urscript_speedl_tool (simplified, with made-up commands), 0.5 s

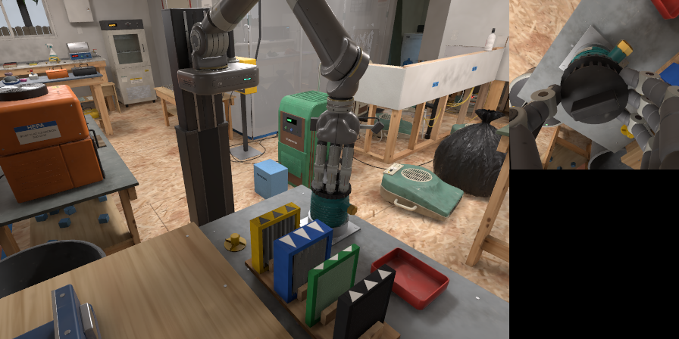R 190 370 682, -1 100 -1, -30 -1 -95, 81, tips 0 -53 176, 30 41 177, 0 52 178, -30 43 178. Camera 536, -2 45 89, 100 4 0

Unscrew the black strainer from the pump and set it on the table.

speedl(in_tool([0.000, 0.000, -0.001, 0.00, 0.00, -1.98]), a=5)
rq_move(144)
set_thumb([0.000, 0.000, 0.000])
set_index([0.000, 0.000, 0.000])
set_middle([0.000, 0.000, 0.000])
set_ring([0.000, 0.000, 0.000])
